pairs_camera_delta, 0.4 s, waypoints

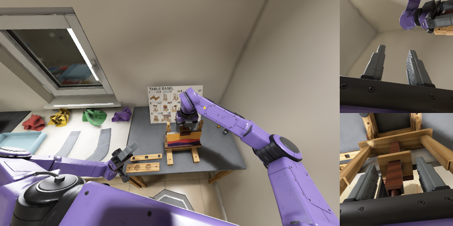R 80 81 602, 0 64 77, 100 -8 6, 70. L -167 153 506, 66 -67 -34, 35 -13 93, 40. Base. Camera 787, 0 -64 -77

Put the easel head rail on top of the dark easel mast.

R: position x=+35 y=-98 z=-110 rotation rx=+1.9 ry=-0.4 rz=+0.3 | L: position x=+0 y=+0 z=+0 | base forward=+0 left=+0 turn_left=+0.0
